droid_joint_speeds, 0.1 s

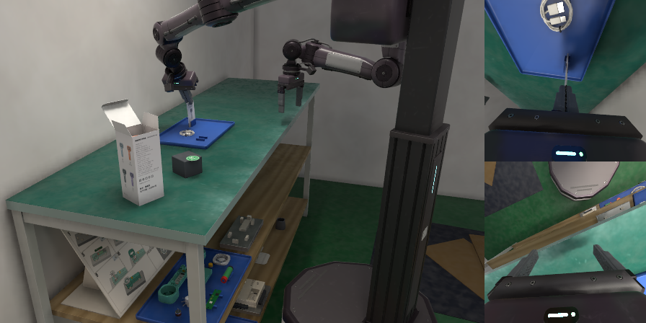R joints -6 -6 0 107 -30 -102 28, 410 -168 61, 0 0 -100, 0 100 0, 110. L joints 72 19 -90 36 -56 22 40, 661 114 99, 13 -52 -85, 94 34 -7, 1. Torso joints 821. Base. Camera -417 1181 473, 57 -73 -38, -79 -62 0

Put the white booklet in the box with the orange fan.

[0.00, 0.00, 0.00, 0.00, 0.00, 0.00, 0.00, 0.00, 0.00, 0.00, 0.00, 0.01, 0.00, 0.00, 0.00, 1.00, -0.001, 0.000, 0.000, 0.00]
